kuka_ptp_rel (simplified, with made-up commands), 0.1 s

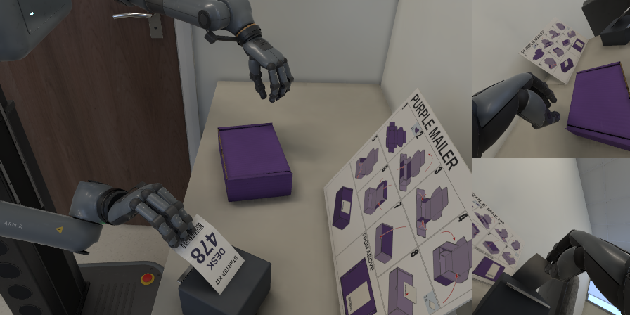R joints -35 19 -22 93 -121 -73 138, 367 -301 920, 75 -57 -34, 27 -21 94, 0, tips 17 40 123, 24 52 124, 6 52 124, -13 49 121. L joints 18 51 -39 112 51 -42 -1, 549 127 939, 11 -14 -98, -67 72 -18, 18, tips 17 -29 124, 25 -64 125, 6 -64 125, -14 -65 121. Torso joints 770. Base. Camera 445 -754 1394, 2 81 -59, 100 -4 -2

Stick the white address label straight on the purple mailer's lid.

R: PTP_REL {A1 -0.57, A2 0.34, A3 0.07, A4 2.05, A5 0.49, A6 0.75, A7 -1.26}
L: GRIP(17.9)
